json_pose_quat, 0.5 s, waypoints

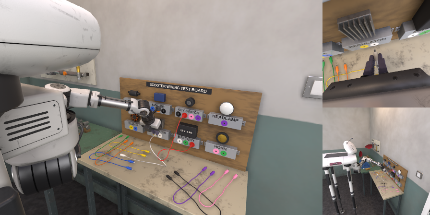R 845 73 134, 56 -1 -83, -2 -100 0, 11. Base. Camera 84 -361 563, 84 44 -30, 47 -88 3
{"arm": {"position": [0.845, 0.073, 0.134], "rotation": [0.004, 0.956, -0.008, 0.292], "gripper": 0.011}, "base": [0.000, 0.000, 0.000]}

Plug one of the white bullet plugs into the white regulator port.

{"arm": {"position": [0.849, 0.073, 0.130], "rotation": [0.003, 0.956, -0.006, 0.292], "gripper": 0.000}}
